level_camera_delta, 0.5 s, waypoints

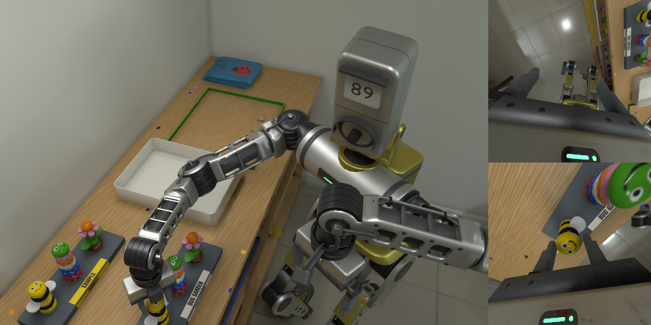R -212 945 497, 0 100 0, 87 0 49, 52. L 141 669 389, 0 100 0, -61 0 80, 110. Base. Camera 1069, 0 69 73, 100 -1 0

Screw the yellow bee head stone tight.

R499499500500376500500 L500500500 B500500500
